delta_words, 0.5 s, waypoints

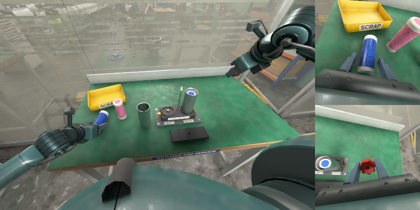R 307 222 413, 4 80 60, 89 -31 35, 41. L -286 442 313, 7 65 76, 100 -1 -9, 63. Base. Head -14 45. Camera 470, 0 70 71, 100 0 0

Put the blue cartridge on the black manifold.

R right 0 close 12 L down 7 away 2 tipaway 0 close 34
